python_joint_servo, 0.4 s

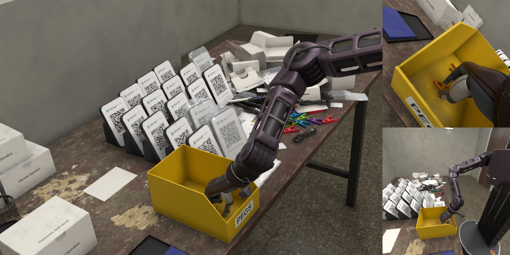R joints 76 -1 -121 84 -147 59 -79, 471 128 778, 0 0 -100, 96 27 0, 8, tips 13 26 104, 13 54 106, 6 38 53, -8 36 48, -19 35 43. Torso joints 676. Camera -38 801 1521, 56 -66 -50, -80 -60 -10
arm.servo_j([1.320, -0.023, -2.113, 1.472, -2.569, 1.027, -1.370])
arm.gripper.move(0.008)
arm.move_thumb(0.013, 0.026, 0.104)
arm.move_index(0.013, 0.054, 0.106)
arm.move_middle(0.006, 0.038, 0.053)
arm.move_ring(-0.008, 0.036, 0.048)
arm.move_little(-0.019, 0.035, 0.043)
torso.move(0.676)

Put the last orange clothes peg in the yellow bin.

arm.servo_j([1.318, -0.019, -2.113, 1.475, -2.574, 1.028, -1.369])
arm.gripper.move(0.018)
arm.move_thumb(0.012, 0.018, 0.104)
arm.move_index(0.013, 0.061, 0.105)
arm.move_middle(0.006, 0.038, 0.056)
arm.move_ring(-0.008, 0.035, 0.050)
arm.move_little(-0.019, 0.034, 0.045)
